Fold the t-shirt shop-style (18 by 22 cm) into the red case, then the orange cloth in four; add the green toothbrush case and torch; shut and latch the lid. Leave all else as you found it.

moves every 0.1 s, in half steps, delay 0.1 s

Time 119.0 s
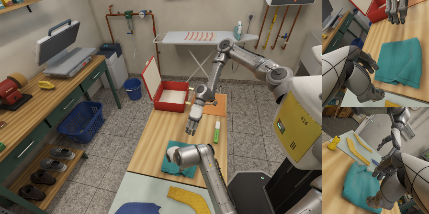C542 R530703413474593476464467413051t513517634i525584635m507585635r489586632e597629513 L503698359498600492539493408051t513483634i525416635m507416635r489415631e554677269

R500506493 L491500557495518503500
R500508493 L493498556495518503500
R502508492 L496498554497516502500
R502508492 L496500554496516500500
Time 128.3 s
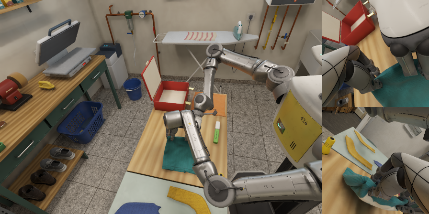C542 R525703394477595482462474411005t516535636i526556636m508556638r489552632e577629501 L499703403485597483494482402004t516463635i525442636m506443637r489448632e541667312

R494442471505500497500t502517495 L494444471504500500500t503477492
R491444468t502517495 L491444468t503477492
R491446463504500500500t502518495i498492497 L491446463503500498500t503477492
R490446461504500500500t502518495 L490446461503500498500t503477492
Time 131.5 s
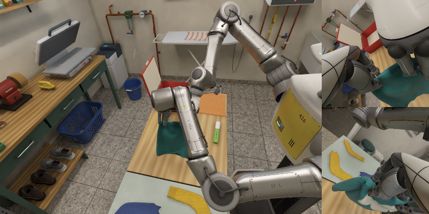C542 R519656383480598491459484410005t516535636i525555636m508556638r489552632e577571478 L492656393485598491492489401004t516463635i525442636m507443637r489448632e535642305

Rt502518495 Lt503477492 B497458483
Rt502518495 Lt503477492 B497451481
Rt502518495 Lt503477492 B496445478
Rt502518495 Lt503477492 B495441476
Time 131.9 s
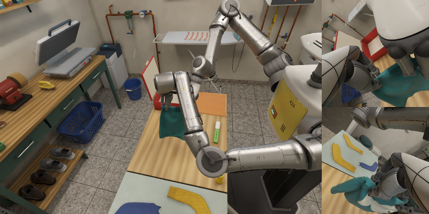C542 R522656409480598492454484412005t516535636i525555636m508556638r489552632e584571499 L496656420485598491486489402003t516463635i524442636m507443637r489448632e534642328

Rt502518495 Lt503477492 B495437474
Rt502518495 Lt503477492 B495433473
Rt502518495 Lt503477492 B495431472
Rt502518495 Lt503477492 B495430472
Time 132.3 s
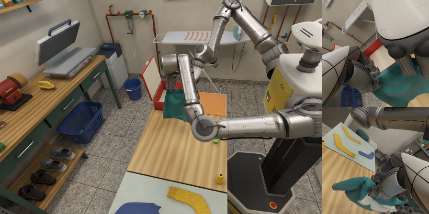C542 R529656447479598494448483416005t516535636i525555636m508556638r489552632e598571530 L504656460484598492479489403003t516463635i524442636m507443637r489448632e534642364

Rt502518495 Lt503477492 B495429471
Rt502518495 Lt503477492 B495430472
Rt502518495 Lt503477492 B495433473
Rt502518495 Lt503478492 B495437474
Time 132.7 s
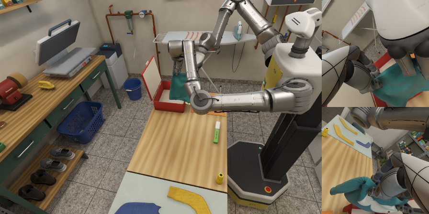C542 R540656487479598495441483421005t516535636i525555636m508556638r489552632e616571564 L516656502483598493471489405003t516463635i524442636m507443637r489448632e538642404

Rt502518495 Lt503478492 B495440476
Rt502518495 Lt503478492 B496445478
Rt502518495 Lt503478492 B497451480
Rt502518495 Lt503478492 B497458483
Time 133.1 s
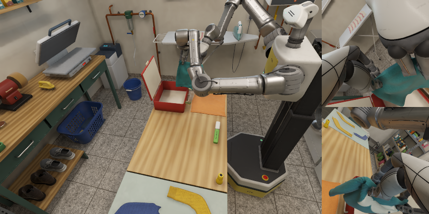C542 R552656519478598497436483425005t516535636i525555636m508556638r489552632e633571592 L529656536483598494464489407003t516462635i524442636m507443637r489448632e545642437

Rt502518495 Lt503478492 B498465486
Rt502518495 Lt503478492 B499473489
Rt502518495 Lt503478492 B499482492
Rt502518495 Lt503478492 B499490496
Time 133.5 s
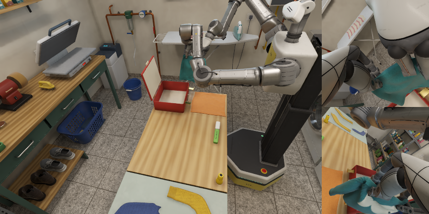C542 R560656537478598497433483428005t516535636i525555636m508556638r489552632e644571608 L537656555483598495461488409003t516462635i524442636m507443637r489447632e549642457

Rt502518495 Lt503478492
Rt502518495 Lt503478492
Rt502518495 Lt503478492
Rt502518495 Lt503478492
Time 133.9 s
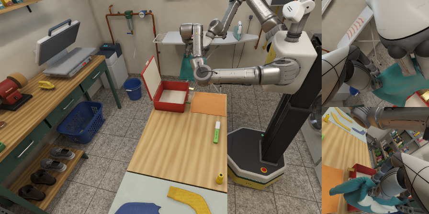C542 R560656538478598498433483428005t516535636i525555636m508556638r489552632e646571610 L538656556483598495460489409003t516462635i524442636m507443637r489448632e550642460

Rt502518495 Lt503478492
Rt502518495 Lt503478492
Rt502518495 Lt503478492
Rt502518495 Lt503478492
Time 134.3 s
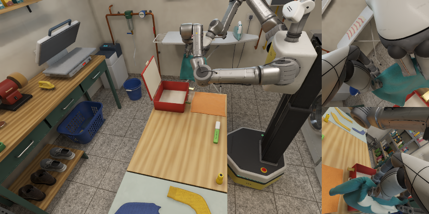C542 R560656539478598498433483428005t516535636i525555636m508556638r489552632e646571610 L538656556483598495460489409003t516462635i524442636m507443637r489448632e550642461

Rt502518495 Lt503478492
Rt502518495 Lt503478492
Rt502518495 Lt503478492
Rt502518495 Lt503478492
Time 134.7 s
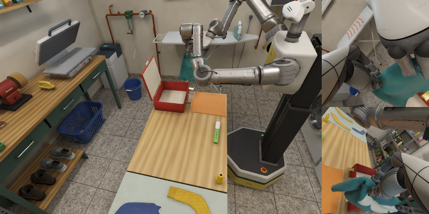C542 R560656539478598498433483428005t516535636i525555636m508556638r489552632e646571610 L538656556483598495460489409003t516462635i524442636m507443637r489448632e550642461

Rt502518495 Lt503478492
Rt502518495 Lt503478492
Rt502518495 Lt503478492
Rt502518495 Lt503478492
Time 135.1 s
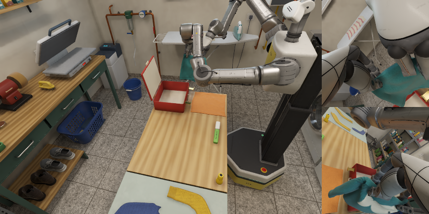C542 R560656539478598498433483428005t516535636i525555636m508556638r489552632e646571610 L538656556483598495460489409003t516462635i524442636m507443637r489448632e550642460

Rt502518495 Lt503478492
Rt502518495 Lt503478492
Rt502518495 Lt503478492
Rt502518495 Lt503478492
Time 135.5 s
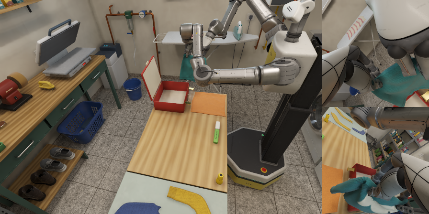C542 R560656539478598498433483428005t516535636i525555636m508556638r489552632e646571610 L538656556483598495460489409003t516462635i524442636m507443637r489448632e550642460

Rt502518495 Lt503478492
Rt502518495 Lt503478492
Rt502518495 Lt503478492
Rt502518495 Lt503478492
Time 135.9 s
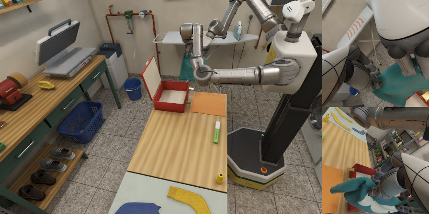C542 R560656539478598498433483428005t516535636i525555636m508556638r489552632e646571610 L538656556483598495460489409003t516462635i524442636m507443637r489448632e550642460

Rt502518495 Lt503478492
Rt502518495 Lt503478492
Rt502518495 Lt503478492
Rt502518495 Lt503478492
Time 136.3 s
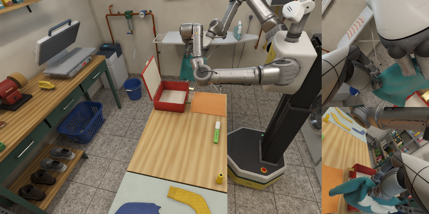C542 R560656539478598498433483428005t516535636i525555636m508556638r489552632e646571610 L538656556483598495460489409003t516462635i524442636m507443637r489448632e550642460

Rt502518495 Lt503478492
Rt502518495 Lt503478492
Rt502518495 Lt503478492
Rt502518495 Lt503478492
Rt502518495 Lt503478492
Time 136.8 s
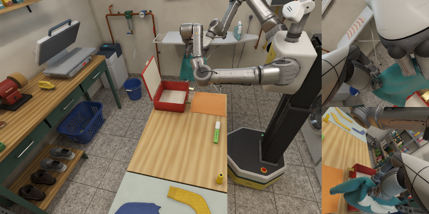C542 R560656539478598498433483428005t516535636i525555636m508556638r489552632e646571610 L538656556483598495460489409003t516462635i524442636m507443637r489448632e550642460

Rt502518495 Lt503478492
Rt502518495 Lt503478492
Rt502518495 Lt503478492
Rt502518495 Lt503478492
Rt502518495 Lt503478492
Rt502518495 Lt503478492
R502498499t502518495 Lt503478492
R494498509500496500500t502518495 L490498504500496500500t503478492
R482500523500490500500t502518495 L474498512500490500500t503478492
R466500540500484500500t502518495 L456498521500484500500t503478492
R456500554500480500500t503520495i498491497 L444500528501478502500t503478492
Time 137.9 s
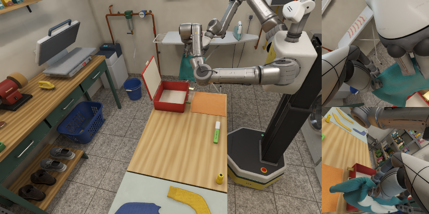C542 R558656541478598497435483426005t516535636i525555636m508556638r489552632e646569609 L536656557483598495463489408003t516462635i524442636m507443637r489447632e551641462

R454498558500476500500t503522494i498490497m498492496 L441500530501476502500t503478492
R456498554502476499500t503524493i497489496m498491495e458496463 L443500529501476502500t503478492
R458500546502476499500t503525492i497488496e455522488 L447500529501476502500t503478492
R460504542502476499500t503527491i497487495m500490495e452536499 L451502527501476502500t503478492
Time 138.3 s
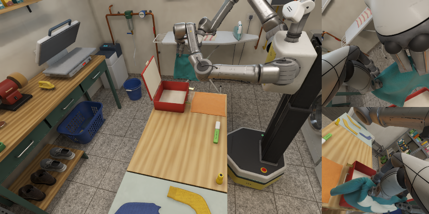C542 R549656553479598493448483416004t516535636i526555636m506556638r489552632e641564600 L523657564485598492479489403003t516462635i524442636m507443637r489448632e553637469

R460512535500482500500t503527491i497488495e454548510 L455510526499480503500t503478492
R460524527498490501500t503527491e456560521 L458522524499488503500t503478492
R464542522t504528491e460574530 L464540522t503478492
R470558519498500501500t504528491e464584537 L471558518499498503500t503478492
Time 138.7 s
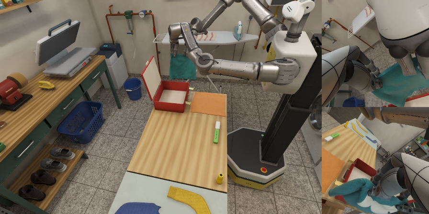C542 R540659561481598491460483410003t516535636i526553635m508556638r489552632e633573602 L513659570486598489492488401003t516462635i525442636m507443637r489448632e556632478

R481568507497500502500t504528491e471588540 L480568506t503478492
R490566492495500503500t503526492e479584537 L490568492497500502500t503478492
R494562475495500503500t504528491i497490496e479582530 L496564474495500503500t503478492
R494556464t504528491 L494556464495498503500t503478492
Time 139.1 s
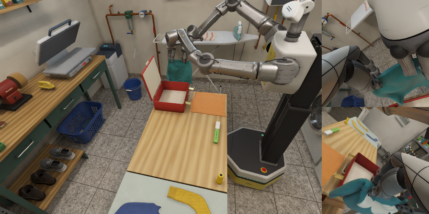C542 R535673563480597488461481410003t516535637i526552635m508556638r489552632e628589610 L508673572486598487493486401003t516463635i525442636m507443637r489448632e559637482

R490546454497498502500t504528491 L489546453496498500500t503478492
R486534445494494502500t504528491 L488534444493500497500t503478492
R485524439493494500500t503527492 L486524436493500497500t503478492
R486520433493494500500t503522494i497493498m498491496 L484520434493500497500t503478492
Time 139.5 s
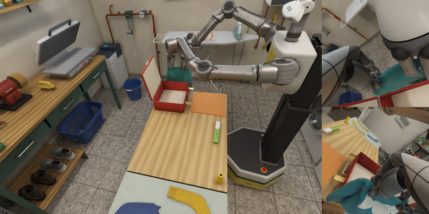C542 R532683554480597485463478410003t516535637i526552635m508556638r489552632e622600610 L505684563485597483494482402003t516463635i525442636m507443636r489448632e556644475

R485522431494494499500t503519495i498495498m498492496 L485524431492498495500t503477492
R486526436494492499500t503519495i497493498 L484526434492498495500t503477492
R485528439493492500500t502518495i498492497 L485530439493500497500t503477492
R484532441493494500500t502518495 L484530441493500497500t503478492
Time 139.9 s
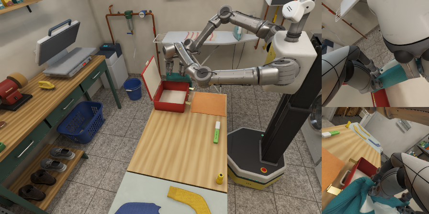C542 R529689540482596480467475409004t516536637i526556636m507556638r489552632e614606605 L502689549488597478494477403003t516463635i525442636m507443636r489448632e553649465

R485536443494494502500t503518495 L485534443493498497500t503478492
R486536445496494500500t503519495i498493497 L486536445493498497500t503477492
R488530455496496500500t503519495 L489532453493500497500t503477492
R492522465496496500500t503519495 L492524465494500499500t503477492
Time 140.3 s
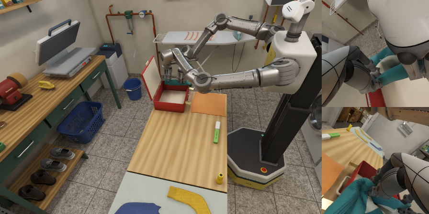C542 R525696528484595475471471409004t516535637i526554635m507556638r489552632e607616599 L498697537490596474494473404003t516463635i524443636m507443636r489448632e552653458

R497514481t503519495 L497512481t503477492
Rt503519495 Lt503477492
Rt503519495 Lt503477492
Rt503519495 Lt503477492
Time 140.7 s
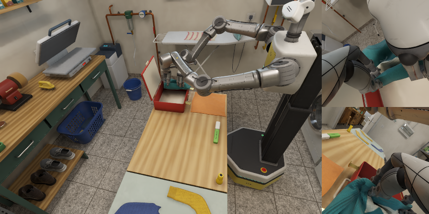C542 R523700523484595473473469409004t516535637i526553635m507556638r489552632e604620596 L497700532490595471494471405003t516463635i524443636m507443636r489448632e551655455

Rt503519495 Lt503477492
Rt503519495 Lt503477492
Rt503519495 Lt503477492
R503498501t503519495 Lt503477492
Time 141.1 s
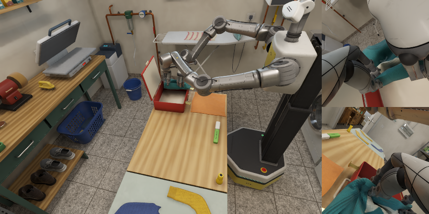C542 R523700523484595473473469409004t516535637i526553635m507556638r489552632e604620596 L497700532490595471494471405003t516463635i524443636m507443636r489448632e551655455

Rt503519495 Lt503477492
R504498500t503519495 Lt503477492
Rt503519495 Lt503477492
Rt503519495 Lt503477492
Rt503519495 Lt503477492
Rt503519495 Lt503477492
Rt503519495 Lt503477492
Rt503519495 Lt503477492
Rt503519495 Lt503477492
R501502497t503519495 L502500496t503477492
R497508492t503519495 L499508491499500498500t503477492
R493516485497498499500t503519495 L493518485t503477492
